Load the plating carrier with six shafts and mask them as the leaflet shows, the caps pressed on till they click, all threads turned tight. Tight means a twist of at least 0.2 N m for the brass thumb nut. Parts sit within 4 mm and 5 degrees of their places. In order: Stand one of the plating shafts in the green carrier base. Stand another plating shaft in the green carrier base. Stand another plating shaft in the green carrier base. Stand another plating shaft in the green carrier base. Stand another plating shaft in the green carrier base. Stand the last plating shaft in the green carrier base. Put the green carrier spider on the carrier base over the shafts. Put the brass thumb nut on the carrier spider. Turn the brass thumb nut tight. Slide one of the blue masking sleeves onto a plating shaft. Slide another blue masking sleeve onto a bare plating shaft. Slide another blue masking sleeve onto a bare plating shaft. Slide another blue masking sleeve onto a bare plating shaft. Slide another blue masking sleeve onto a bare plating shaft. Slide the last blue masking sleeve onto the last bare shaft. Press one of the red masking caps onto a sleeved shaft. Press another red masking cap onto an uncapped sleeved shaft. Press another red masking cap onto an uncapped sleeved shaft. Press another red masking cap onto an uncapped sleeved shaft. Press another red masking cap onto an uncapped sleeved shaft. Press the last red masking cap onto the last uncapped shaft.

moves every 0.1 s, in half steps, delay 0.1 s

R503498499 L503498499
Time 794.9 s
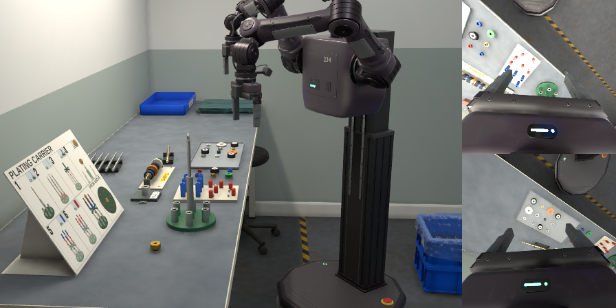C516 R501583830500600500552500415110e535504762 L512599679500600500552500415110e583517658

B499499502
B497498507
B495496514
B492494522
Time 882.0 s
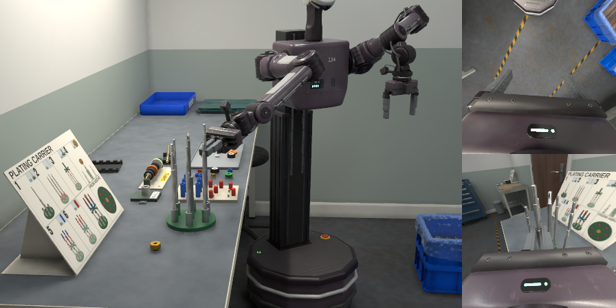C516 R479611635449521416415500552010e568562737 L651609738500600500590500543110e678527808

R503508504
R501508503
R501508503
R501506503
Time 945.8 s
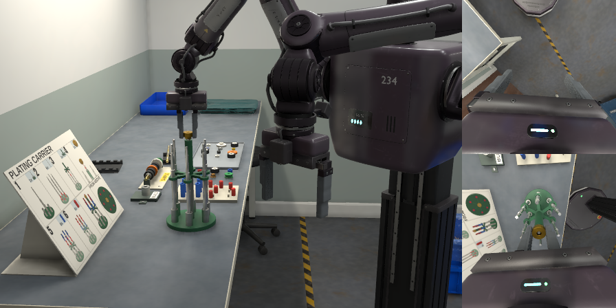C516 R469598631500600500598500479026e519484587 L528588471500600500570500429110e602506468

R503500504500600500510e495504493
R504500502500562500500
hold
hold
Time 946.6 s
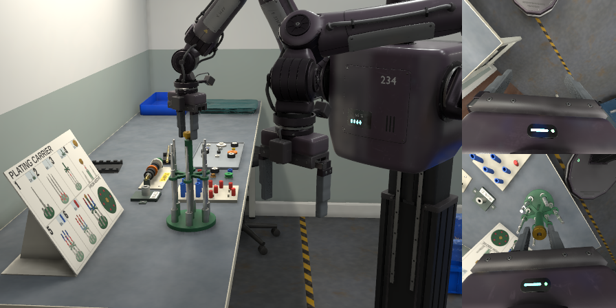C516 R469599631500600500578500437036e518485587 L528588471500600500570500429110e602506468

R503498499500414500500
R502498501500396500500
R502498501500394500500
R504498502500394500500
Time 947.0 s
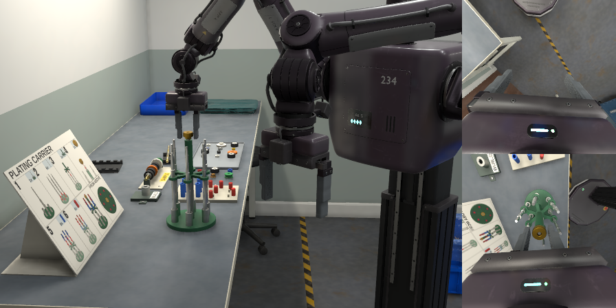C516 R469599631500600500600500505036e514489581 L528588471500600500570500429110e602506468

R504498500500392500500
R503498499500392500500
R502498501500394500500e483520485
R502498501498392499500
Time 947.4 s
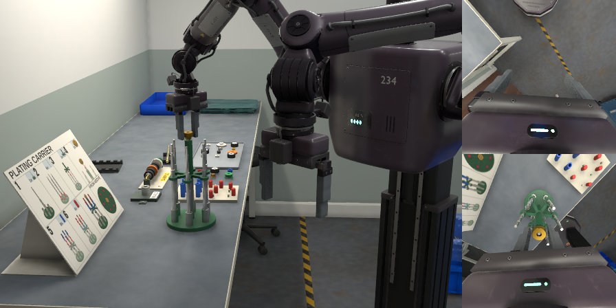C516 R469598631500600500565500576036e510493576 L528588471500600500570500429110e602506468

R504498500498392499500
R504498500499394502500
R503498499499394502500
R503498499500392500500e485522486
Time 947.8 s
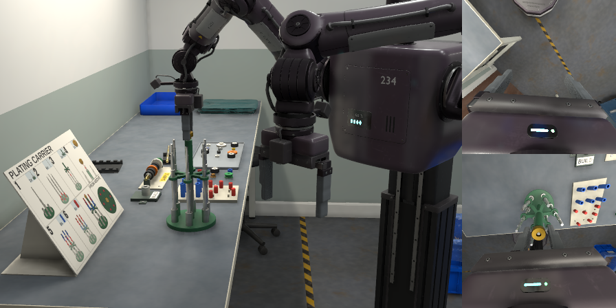C516 R469598631500600500489500599036e506499572 L528588471500600500570500429110e602506468

R502498501500392500500
R504498502500394500500
R504500500500394500500
R503498499500392500500e489522487
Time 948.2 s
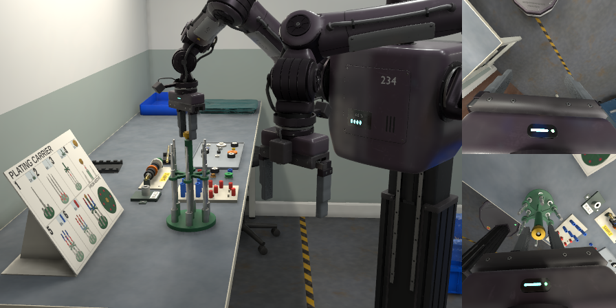C516 R469598631501600500420500560036e502504568 L528588471500600500570500429110e602506468

R503498499500392500500
R504498500499394502500e491516491
R504498500500394500500e500500500
R504498502500392500500
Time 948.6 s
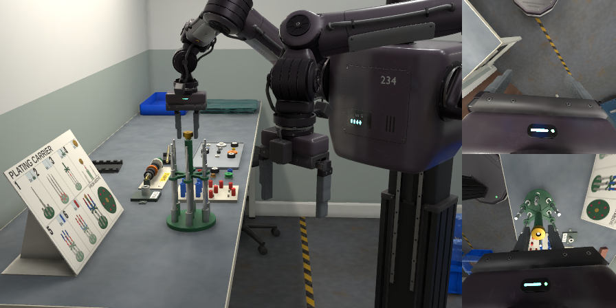C516 R469598631500600501402500482036e501507567 L528588471500600500570500429110e602506468

R502498501500400500464e499506497
R503500499500438500500
hold
hold
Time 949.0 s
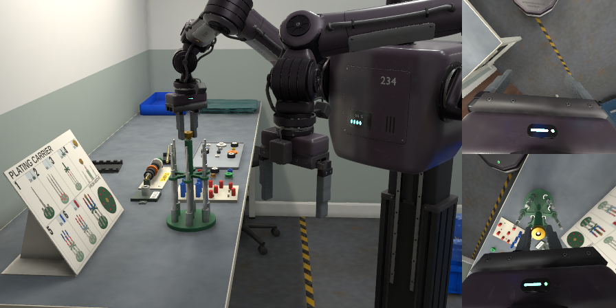C516 R469599631500600500421500438027e501508567 L528588471500600500570500429110e602506468

R503498499500500500500
hold
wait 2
R503498499500546500500e506486505
R503498499500592500500
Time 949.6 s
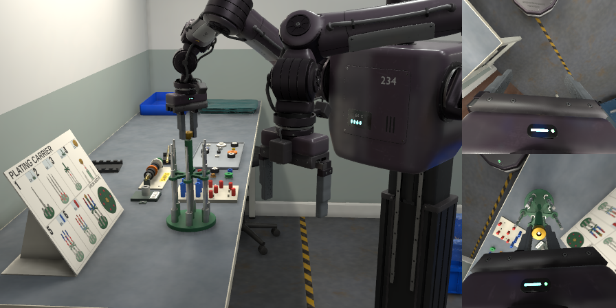C516 R469599631500600500414500450026e501507567 L528588471500600500570500429110e602506468

R503498499500606500500
R503498499500608500500e515476514
R503498499500608500500
R502498501500608500500
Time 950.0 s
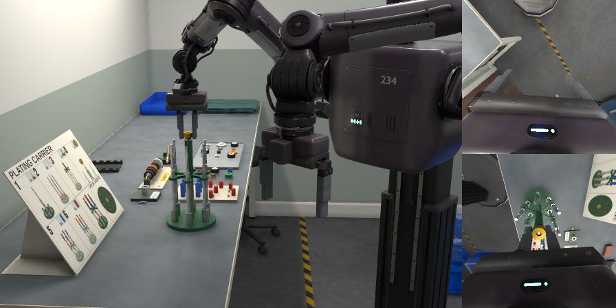C516 R469599631500600500404500529026e504501570 L528588471500600500570500429110e602506468

R502498501500606500500e516474517
R500498500500606500500
R500498500500608500500
R500498500499608502500
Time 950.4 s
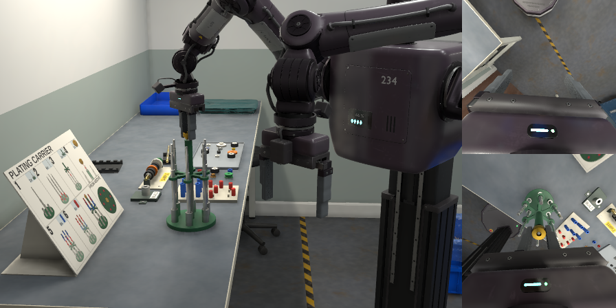C516 R469599631501600500455500589026e508496574 L528588471500600500570500429110e602506468

R500498500499608502500e520474522
R500498500500608500500
R502498501500608500500
R502498501499608502500
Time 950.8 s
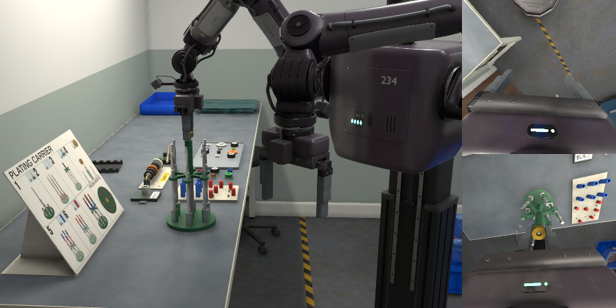C516 R469599631501600499535500594026e511491578 L528588471500600500570500429110e602506468

R502498501502608501500e520478526
R502498501500606500500
R502498501499606502500
R502498501500608500500
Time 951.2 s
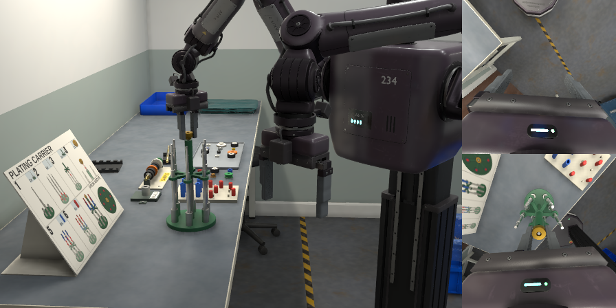C516 R469599631500600499592500539026e516487584 L528588471500600500570500429110e602506468

R502498501500608500500
R502498501502602501500e508494511
R502498501500578500500
R502498501500550500500
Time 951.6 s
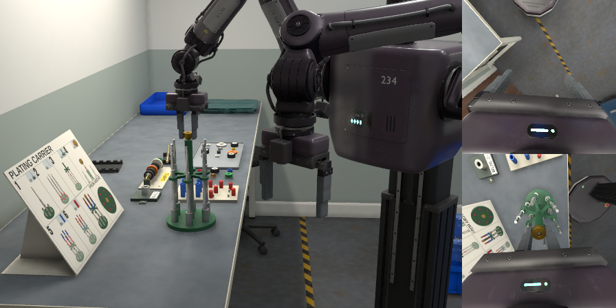C516 R469599631500600500595500468026e518484588 L528588471500600500570500429110e602506468

R502498501502538501500
R502498501500536500500e500500500
R502498501500536500500e495504493
R504498502502532501510e492508485
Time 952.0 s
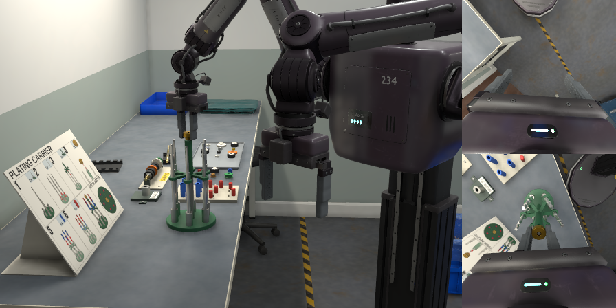C516 R469599631500600500582500443026e519484588 L528588471500600500570500429110e602506468

R504498502500520500500
hold
hold
hold
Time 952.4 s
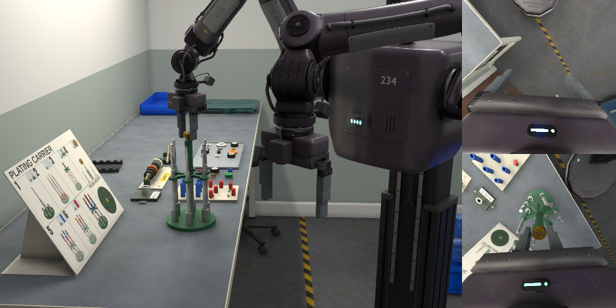C516 R469599631500600500576500436036e518485587 L528588471500600500570500429110e602506468

R503498499
R503498499500492500500
R503498499502454501500
R503498499502414501500
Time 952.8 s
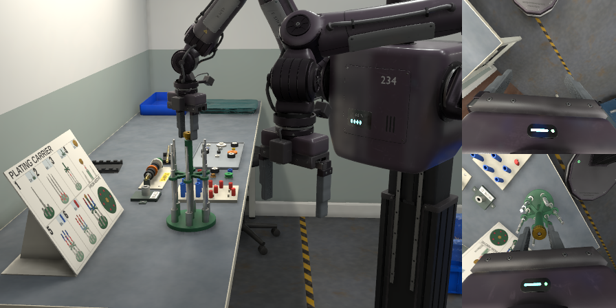C516 R469599631500600500585500448036e517485586 L528588471500600500570500429110e602506468

R503498499500396500500
R504498502498392499500
R504498502500392500500
R502500501499394502500
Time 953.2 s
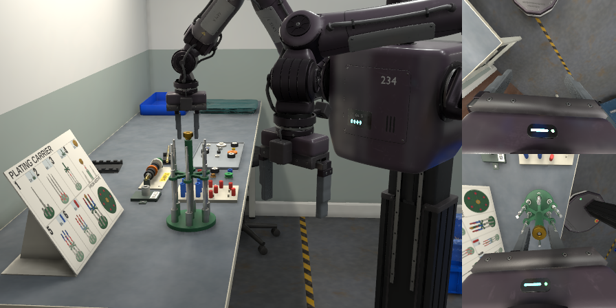C516 R469599631500600500597500525036e513490580 L528588471500600500570500429110e602506468

R503498499499394502500
R504498500500392500500e484520483
R503498499500392500500
R502498501500394500500
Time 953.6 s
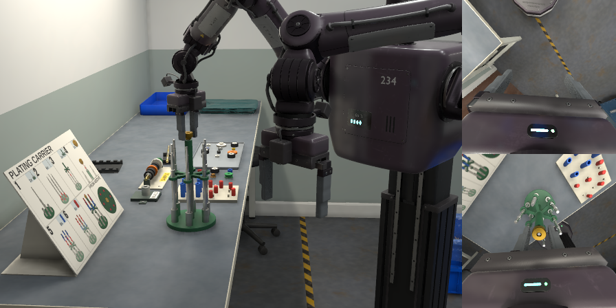C516 R469599631500600500548500588036e509495575 L528588471500600500570500429110e602506468

R504498502500394500500
R503498499500392500500e484522483
R503498499500392500500
R503498499500392500500
